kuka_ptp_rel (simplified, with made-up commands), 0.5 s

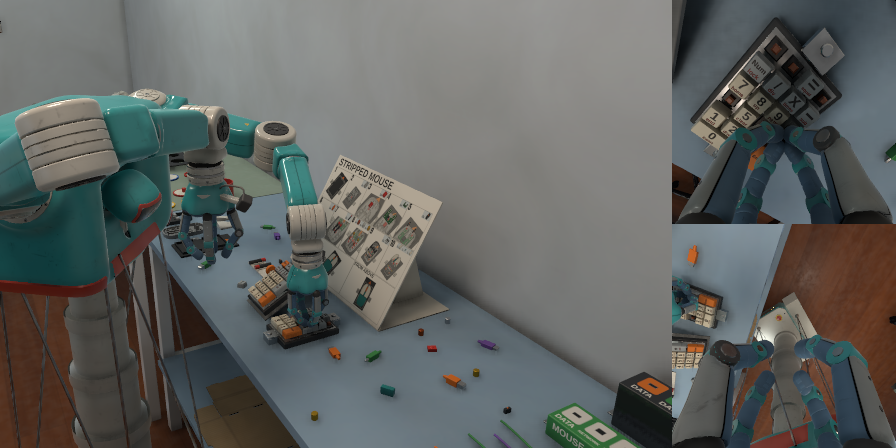R joints 105 66 -83 129 -71 81 69, 333 -184 263, 1 -1 -100, -97 -24 -1, 29, tips 0 -21 123, 22 0 123, 0 21 123, -21 0 123. L joints 83 14 -87 69 -94 74 109, 468 -12 43, 1 -1 -100, 79 61 1, 3, tips 0 8 123, 9 0 124, 0 -8 122, -9 0 123. Torso joints 438. Base. Camera 660 -1132 702, -11 92 -37, 99 12 1

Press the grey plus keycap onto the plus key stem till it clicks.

R: PTP_REL {A1 0.32, A2 -0.02, A3 0.15, A4 0.55, A5 0.12, A6 0.00, A7 0.66}
L: PTP_REL {A1 2.16, A2 2.80, A3 1.23, A4 4.68, A5 1.03, A6 1.87, A7 1.56}
L: GRIP(37.6)
L: SET_thumb({thumb_x 0.0, thumb_y 17.7, thumb_z 0.1})
L: SET_index({index_x 12.1, index_y 0.0, index_z -0.3})
L: SET_middle({middle_x 0.0, middle_y -18.9, middle_z -0.5})
L: SET_ring({ring_x -16.5, ring_y 0.0, ring_z 0.1})
